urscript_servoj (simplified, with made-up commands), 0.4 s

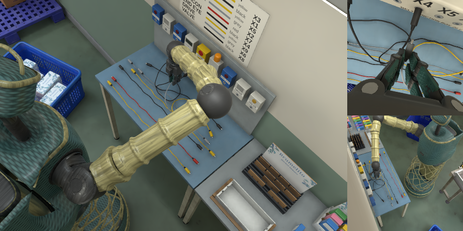R joints 122 28 46 101 -67 -60 70, 766 -122 1005, 4 -2 -100, -24 -97 1, 13. Torso joints 689. Base. Camera -40 -597 2272, 43 24 -87, 58 -81 6
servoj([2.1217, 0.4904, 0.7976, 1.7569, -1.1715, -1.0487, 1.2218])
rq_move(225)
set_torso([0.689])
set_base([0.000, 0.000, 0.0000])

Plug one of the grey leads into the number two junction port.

servoj([2.0370, 0.3490, 0.8415, 1.6011, -1.1345, -1.0434, 1.2307])
rq_move(255)
